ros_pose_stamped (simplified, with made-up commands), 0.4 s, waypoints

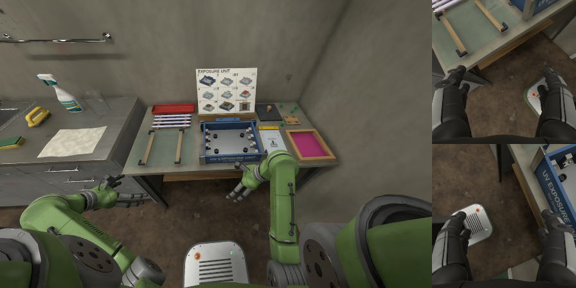R 364 -114 170, 21 42 -88, 92 -40 3, 126, tips 18 -74 147, 18 74 147, -18 74 147, -18 -74 147. L 370 341 170, 53 -36 -77, -61 -79 -5, 126, tips 18 74 147, 18 -74 147, -18 -74 147, -18 74 147. Base. Camera 100 -1 772, 63 -5 -77, -8 -100 0
right_pose: {position: {x: 0.3636, y: -0.1139, z: 0.1703}, orientation: {x: -0.809, y: -0.536, z: -0.209, w: 0.119}}
right_gripper: {position: 0.1261}
right_thumb: {thumb_x: 0.0184, thumb_y: -0.0738, thumb_z: 0.1467}
right_index: {index_x: 0.0184, index_y: 0.0736, index_z: 0.1467}
right_middle: {middle_x: -0.0184, middle_y: 0.0736, middle_z: 0.1467}
right_ring: {ring_x: -0.0184, ring_y: -0.0736, ring_z: 0.1467}
left_pose: {position: {x: 0.3696, y: 0.3415, z: 0.1701}, orientation: {x: 0.887, y: -0.313, z: 0.328, w: 0.085}}
left_gripper: {position: 0.1261}
left_thumb: {thumb_x: 0.0184, thumb_y: 0.0740, thumb_z: 0.1466}
left_index: {index_x: 0.0184, index_y: -0.0741, index_z: 0.1465}
left_middle: {middle_x: -0.0184, middle_y: -0.0741, middle_z: 0.1465}
left_ring: {ring_x: -0.0184, ring_y: 0.0741, ring_z: 0.1465}
base: {forward: 0.0000, left: 0.0000, turn_left: 0.000}

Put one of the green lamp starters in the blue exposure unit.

right_pose: {position: {x: 0.3676, y: -0.1162, z: 0.1683}, orientation: {x: -0.810, y: -0.536, z: -0.208, w: 0.121}}
left_pose: {position: {x: 0.3737, y: 0.3391, z: 0.1693}, orientation: {x: 0.888, y: -0.314, z: 0.325, w: 0.085}}
base: {forward: 0.0664, left: -0.0437, turn_left: -0.005}
